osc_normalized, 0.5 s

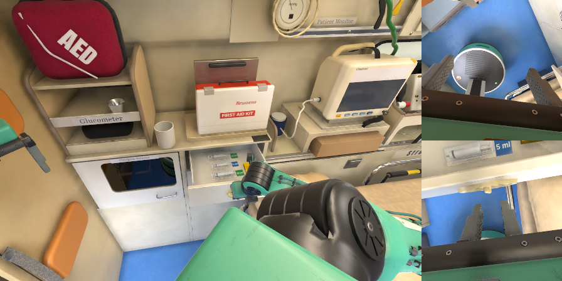R 266 -497 72, 28 -28 -92, -70 -71 0, 28. L 577 -41 366, 0 0 -100, 0 -100 0, 110. Camera 104 -71 680, 46 -63 -62, -81 -59 0

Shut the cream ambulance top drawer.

[0.097, -0.078, -0.075, -0.017, -0.019, 0.006, 0.50, 0.002, -0.003, -0.001, 0.000, 0.000, 0.000, -1.00]
